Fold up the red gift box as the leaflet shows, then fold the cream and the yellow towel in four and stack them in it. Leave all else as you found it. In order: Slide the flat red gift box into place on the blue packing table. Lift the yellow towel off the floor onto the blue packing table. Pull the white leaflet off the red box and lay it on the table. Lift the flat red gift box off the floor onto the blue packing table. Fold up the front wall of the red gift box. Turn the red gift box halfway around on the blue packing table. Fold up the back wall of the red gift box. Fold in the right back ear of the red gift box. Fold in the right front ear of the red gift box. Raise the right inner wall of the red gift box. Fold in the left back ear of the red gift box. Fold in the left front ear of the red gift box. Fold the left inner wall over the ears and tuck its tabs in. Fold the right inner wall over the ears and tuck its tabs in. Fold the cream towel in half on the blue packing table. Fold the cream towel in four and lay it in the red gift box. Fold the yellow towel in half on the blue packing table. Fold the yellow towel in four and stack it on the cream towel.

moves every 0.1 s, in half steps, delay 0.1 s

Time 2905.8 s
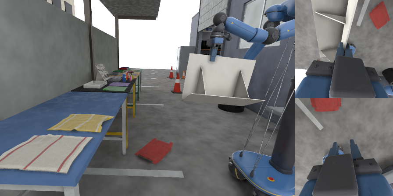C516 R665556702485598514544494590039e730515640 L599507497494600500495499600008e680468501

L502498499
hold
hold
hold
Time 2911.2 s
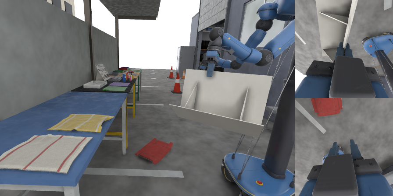C516 R647556698487598515552494585039e707515630 L585528471489598481556522580008e666500488

B525511489
B526512490
B527512489
B527512488
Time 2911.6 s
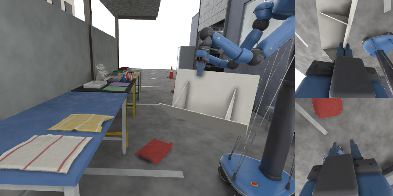C516 R641556697487598516555494583039e698515627 L571528472489598481559522578008e652500486

B528512488
B529513488
B530513487
B530513487
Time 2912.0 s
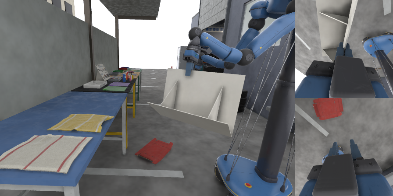C516 R634556696488598516558494581039e688515625 L555528474488598482562522576008e637500485

B531514487
B532514487
B532514486
B533514486
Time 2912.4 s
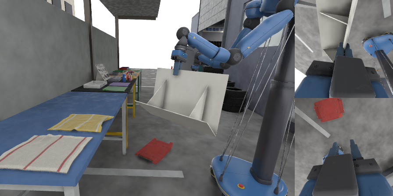C516 R625556695489598517561494579039e677515622 L538528477487598482565522573008e620500485

B533515486
B534515486
B534515485
B535515485
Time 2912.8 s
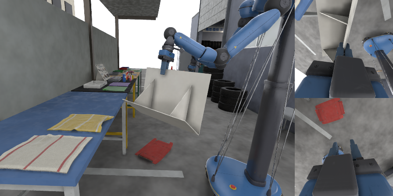C516 R617556695489598517565494576039e665515619 L520528481486598483568522570008e602500485

B535515485
B535515485
B536516485
B536516485
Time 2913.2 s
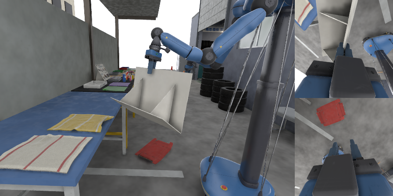C516 R608556696490598518568494573039e653515617 L501528486486598483571522567008e583500486

B536516485
B537516484
B537516484
B537516484
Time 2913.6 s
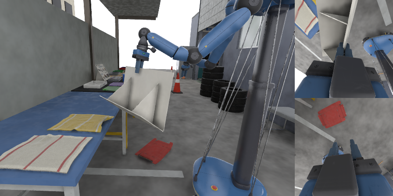C516 R599556696491598518572494569039e640515616 L481528492485598484574522563008e564500488

B537516485
B537516485
B537516484
B537516484
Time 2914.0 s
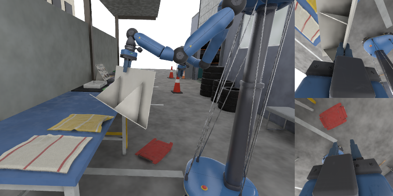C516 R589556697492598518575494566039e626515615 L462528499484598485577522560008e544500492

B537516484
B537516485
B536517484
B536516484
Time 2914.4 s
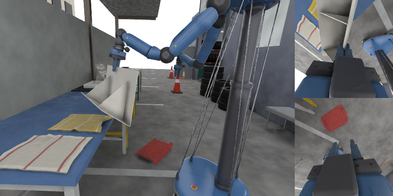C516 R580556699493598519578494562039e613515615 L443528507483598486580522556008e525500495

L502496499498502501500 B537516484
B537516485
B536516485
B535515485
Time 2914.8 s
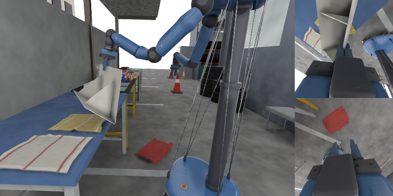C516 R571556701494598519581494558039e600515616 L425528516482598487583522551008e506500500

B535515485
B535515485
B535516485
B534515486
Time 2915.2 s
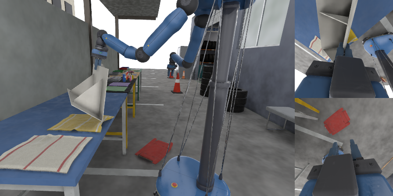C516 R562556703495598519584494554039e587515617 L408528525482598487585522547008e489500506

B533515486
B533514486
B533514486
B532514486
